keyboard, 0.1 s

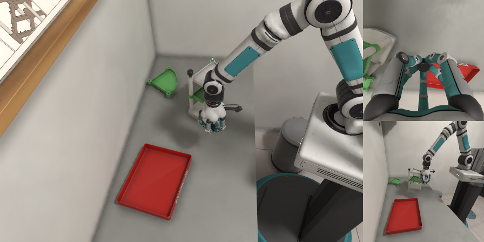R 84 900 715, 1 100 0, -87 1 -49, 24, tips 0 -19 146, 18 -6 146, 11 17 146, -12 16 146, -19 -7 146. Base. Camera 1110, -4 77 64, 100 5 0

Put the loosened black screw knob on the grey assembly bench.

> f27 s5 e4 x15
